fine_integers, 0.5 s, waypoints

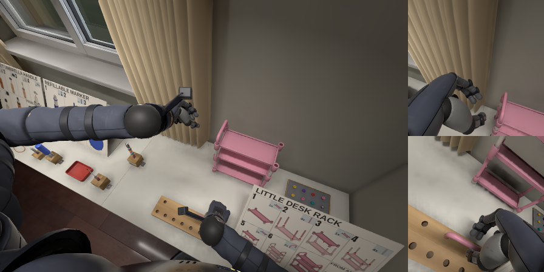R 291 20 85, -15 13 -98, 95 -24 -18, 24, tips 15 27 124, 24 66 125, 6 66 125, -10 40 66, -21 39 59. L 497 110 409, 25 -53 -81, -91 -42 0, 24, tips 15 -28 124, 24 -66 125, 7 -66 125, -10 -40 66, -21 -39 59. Base. Camera 123 13 846, 59 10 -80, 18 -98 0
29066,1975,8499,-23321,-17982,587,2384,1462,2711,12391,2373,6606,12508,587,6584,12503,-954,4006,6625,-2127,3854,5948,49709,11001,40924,22797,-14609,7443,2358,1532,-2778,12407,2389,-6639,12516,681,-6632,12539,-988,-4013,6603,-2131,-3881,5936,0,0,0

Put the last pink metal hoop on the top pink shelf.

28984,2153,6776,-23248,-18077,605,2388,1474,2710,12388,2368,6561,12505,585,6588,12500,-957,3998,6625,-2079,3859,5895,49703,10994,40930,22795,-14610,7447,2365,1484,-2730,12475,2387,-6644,12515,679,-6638,12536,-996,-4019,6570,-2105,-3892,5898,-4,0,-2
